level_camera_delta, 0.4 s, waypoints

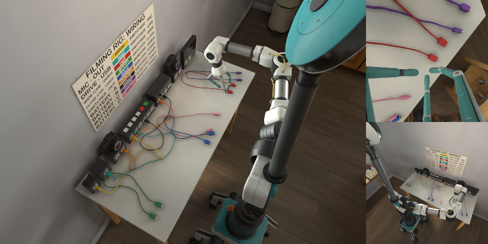R 262 1312 1049, 34 93 -15, 85 -37 -37, 24, tips 0 -29 167, 11 7 199, -11 7 199. Base. Camera 1367, 0 85 53, 100 0 0

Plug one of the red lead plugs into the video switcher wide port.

R508541540500500499499t500500500i500500499m500501500 B500500500
